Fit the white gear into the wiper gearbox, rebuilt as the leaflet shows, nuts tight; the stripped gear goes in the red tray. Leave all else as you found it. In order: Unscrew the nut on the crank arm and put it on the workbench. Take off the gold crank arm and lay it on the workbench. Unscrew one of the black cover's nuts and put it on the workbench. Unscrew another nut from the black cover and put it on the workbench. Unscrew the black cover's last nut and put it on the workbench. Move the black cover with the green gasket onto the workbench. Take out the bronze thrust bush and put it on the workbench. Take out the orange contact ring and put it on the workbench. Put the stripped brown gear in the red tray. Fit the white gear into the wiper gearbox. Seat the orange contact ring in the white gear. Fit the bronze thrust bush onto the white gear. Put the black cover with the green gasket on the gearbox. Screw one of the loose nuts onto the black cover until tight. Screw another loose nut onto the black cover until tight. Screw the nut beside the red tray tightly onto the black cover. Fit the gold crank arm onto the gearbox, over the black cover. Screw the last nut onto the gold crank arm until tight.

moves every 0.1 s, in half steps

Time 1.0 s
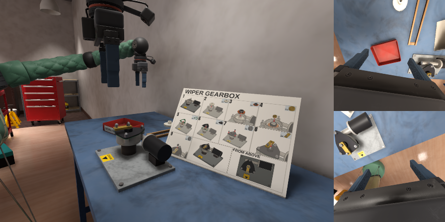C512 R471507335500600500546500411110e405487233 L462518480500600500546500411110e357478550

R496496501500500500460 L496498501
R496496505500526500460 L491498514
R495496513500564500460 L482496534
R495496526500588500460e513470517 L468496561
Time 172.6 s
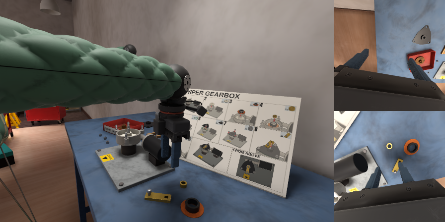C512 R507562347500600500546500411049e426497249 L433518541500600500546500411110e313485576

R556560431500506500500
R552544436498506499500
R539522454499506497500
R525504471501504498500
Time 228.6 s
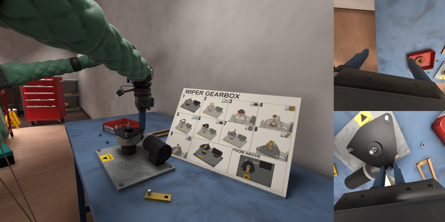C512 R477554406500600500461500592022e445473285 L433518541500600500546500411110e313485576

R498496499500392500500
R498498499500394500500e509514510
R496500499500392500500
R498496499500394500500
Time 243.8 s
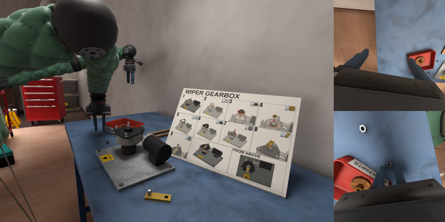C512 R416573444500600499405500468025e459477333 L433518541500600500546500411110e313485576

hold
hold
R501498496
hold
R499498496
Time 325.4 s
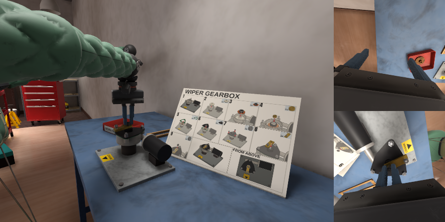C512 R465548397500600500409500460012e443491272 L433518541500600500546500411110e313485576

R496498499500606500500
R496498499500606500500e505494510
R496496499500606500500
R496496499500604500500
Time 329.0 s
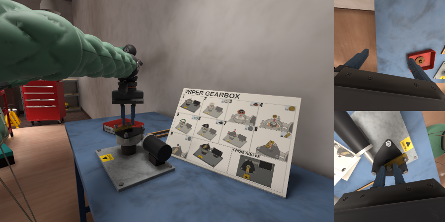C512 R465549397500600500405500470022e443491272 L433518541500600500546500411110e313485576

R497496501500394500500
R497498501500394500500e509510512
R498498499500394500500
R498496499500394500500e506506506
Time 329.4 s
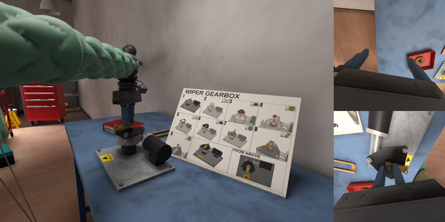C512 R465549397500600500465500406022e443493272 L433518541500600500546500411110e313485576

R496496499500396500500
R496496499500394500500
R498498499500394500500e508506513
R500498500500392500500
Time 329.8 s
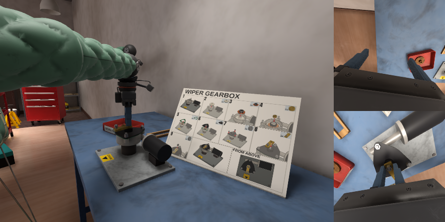C512 R465549397500600500544500410022e443494272 L433518541500600500546500411110e313485576

R497496501500402500486
R496498501500440500500
R498496499500476500500
hold
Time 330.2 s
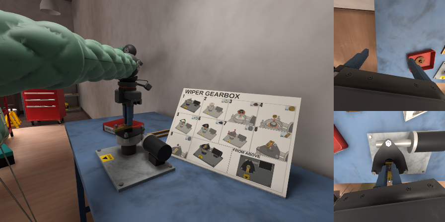C512 R465549397500600500574500432013e443496272 L433518541500600500546500411110e313485576

hold
R498498499501502498495
hold
R498498499500500500500
hold
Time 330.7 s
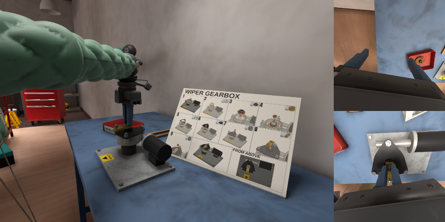C512 R465549397500600500573500432012e443496272 L433518541500600500546500411110e313485576

R497498501498508499500
R497498501500544500500e506492513
R498498499500584500500
R498498499500604500500
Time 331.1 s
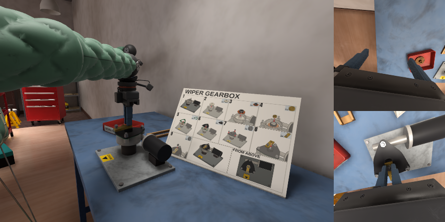C512 R465549397500600500548500412012e443494272 L433518541500600500546500411110e313485576

R498498499500608500500e505494510
R498498499500608500500
R498498499500608500500
R498498499500606500500e505494510
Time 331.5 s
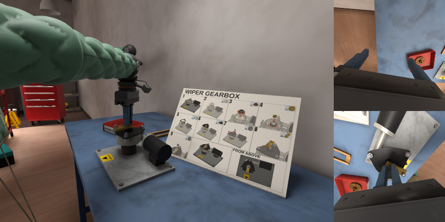C512 R465549397500600500470500405012e443493272 L433518541500600500546500411110e313485576

R498498499500606500500
R498498499500604500500
R498498499500606500500e505492510
R498498499498608499500
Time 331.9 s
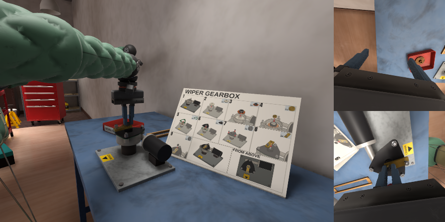C512 R465549397500600500410500456012e443492272 L433518541500600500546500411110e313485576

R498498499498606499500
R498498499500608500500e505494510
R496498499500606500500
R496498499498606499500
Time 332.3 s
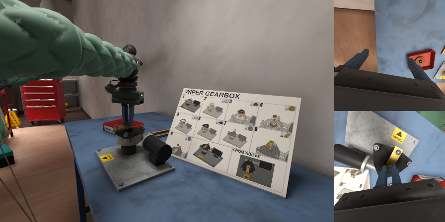C512 R465549397500600500406500534012e443490272 L433518541500600500546500411110e313485576

R496498499498606499500e505490510
R496498499500608500500
R496498499500608500500
R496498499498606499500e507494515
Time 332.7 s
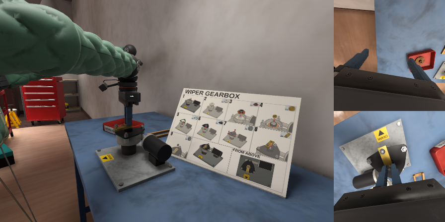C512 R465549397500600500451500587012e442489272 L433518541500600500546500411110e313485576

R496498499498606499500
R496498499500608500500e504488512
R496498499500606500500
R496498499500604500500
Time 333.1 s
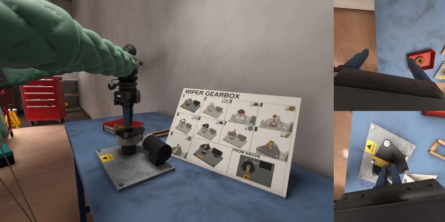C512 R465549397500600500537500593012e442486272 L433518541500600500546500411110e313485576

R496498501500608500500e506494513
R496498501500608500500
R496498501500600500510
R496496501500562500500e506494513
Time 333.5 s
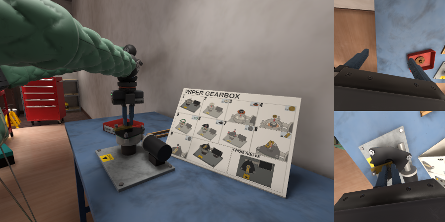C512 R465549397500600500589499546012e442485272 L433518541500600500546500411110e313485576

R496496501500520500500
R498496499500504500500
R498498499500494500500
R498498499500456500500
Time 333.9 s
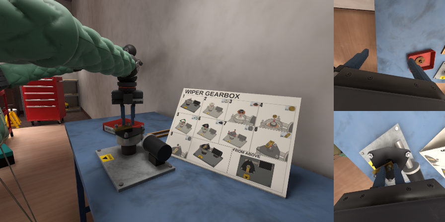C512 R465549397500600500595500530022e441484272 L433518541500600500546500411110e313485576

R498496499500414500500
R498496499500396500500e509508512
R498498499500396500500
R497498501500392500500e509506512
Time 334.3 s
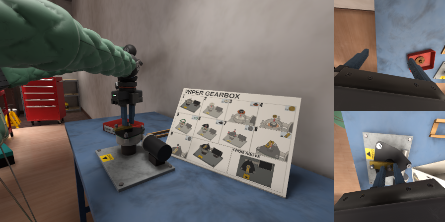C512 R465549397500600500551500586022e442486272 L433518541500600500546500411110e313485576

R498498499500394500500
R498496499500392500500
R498496499500392500500e509510512
R497498501500392500500
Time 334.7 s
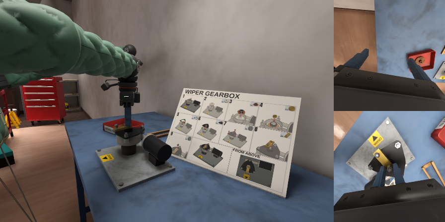C512 R465549397500600500473500596022e442488272 L433518541500600500546500411110e313485576

R497496501501394498500e507508509
R498496499501394498500
R496496499500396500500e508506513
R496498499500392500500
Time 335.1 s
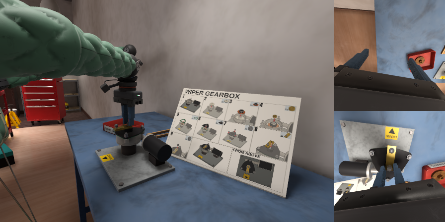C512 R465549397500600500418500557022e442490272 L433518541500600500546500411110e313485576

R497498501500392500500
R498498499500392500500e508506513
R497498501500392500500
R497496501500394500500
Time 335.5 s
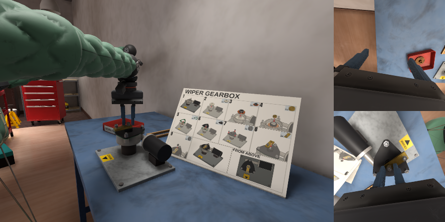C512 R465549397500600500405500469022e443491272 L433518541500600500546500411110e313485576

R498496499500394500500e508506513
R498496499500392500500
R496496499500394500500
R496498499500394500500e508510513
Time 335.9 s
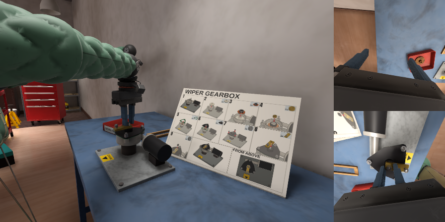C512 R465549397500600500455500410022e443493272 L433518541500600500546500411110e313485576

R498498499500394500500
R497498501500392500500e508504513
R497498501500392500500
R498496499500394500500
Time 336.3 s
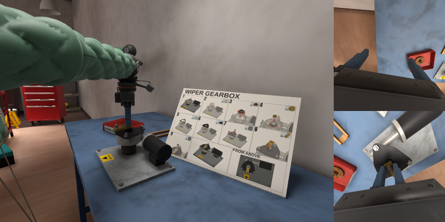C512 R465549397500600500534500406022e443494272 L433518541500600500546500411110e313485576

R498498499500402500500e507510509
R498496499500436500500
hold
R497496501500496500500
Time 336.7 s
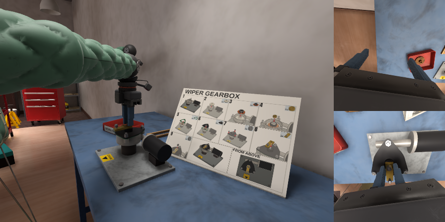C512 R465549397500600500573500432022e443495272 L433518541500600500546500411110e313485576

R497498501500500500486
hold
hold
R498496499
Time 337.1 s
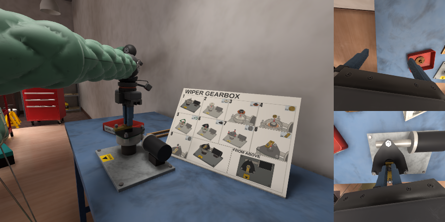C512 R465549397500600500573500432013e443495272 L433518541500600500546500411110e313485576

hold
hold
R498496499501544498495
R498496499501590498500e505496510
R498496499500606500500
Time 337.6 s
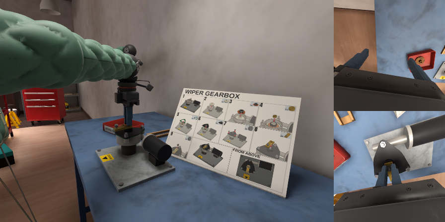C512 R465549397500600500547500412012e443495272 L433518541500600500546500411110e313485576

R498496499500606500500e505492510
R498496499500606500500
R498496499500606500500
R498496499500608500500e506494513
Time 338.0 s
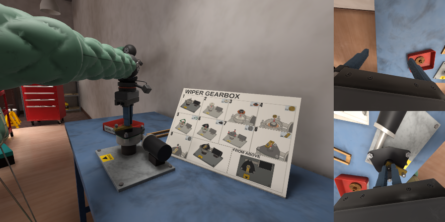C512 R465549397500600500470500405012e443494272 L433518541500600500546500411110e313485576

R498496499500608500500
R498496499500608500500
R498496499500608500500e505490515
R498496499500608500500
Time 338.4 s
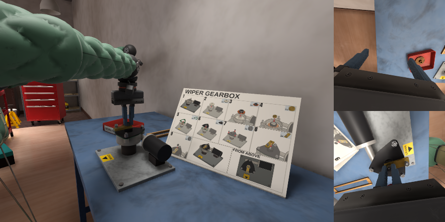C512 R465549397500600500410500456012e443492272 L433518541500600500546500411110e313485576

R498496499500606500500
R498496499500606500500e506494513
R498496499500606500500
R496496499500604500500
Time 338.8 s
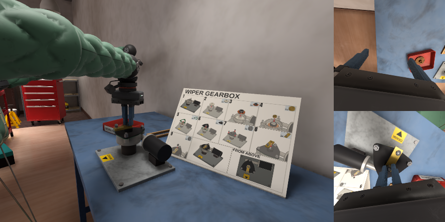C512 R465549397500600500406500535012e443490272 L433518541500600500546500411110e313485576

R496496499498606499500e506492513
R496496499498606499500
R498496499500606500500e505490515
R498496499500606500500
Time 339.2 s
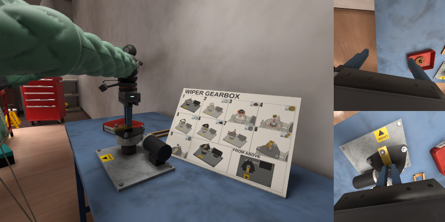C512 R465549397500600500451500587012e442488272 L433518541500600500546500411110e313485576

R496496499500606500500
R496496499500608500500e505490515
R496496499500608500500
R498496499500608500500
